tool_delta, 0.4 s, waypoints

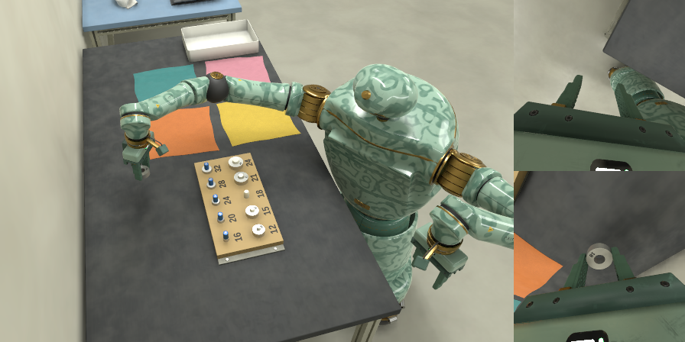R -343 985 950, -9 100 1, -26 -1 -96, 41. L 398 926 563, 1 100 0, -50 0 86, 57. Base. Camera 1078, 0 72 69, 100 0 0

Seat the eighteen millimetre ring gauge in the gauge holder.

R663479484501501510460 L500500500 B500500500
